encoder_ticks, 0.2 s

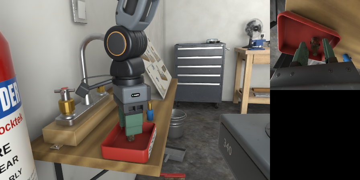R joints 26 25 130 0 24 -50, 365 -150 43, 1 -1 -100, 41 -91 1, 38. Torso joints 540. Base. Camera 307 264 240, 10 -96 -26, -99 -9 -4
2345,2334,3530,2044,2323,1476,38,540,0,0,2048

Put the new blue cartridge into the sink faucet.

2347,2291,3532,2045,2363,1473,38,540,0,0,2048
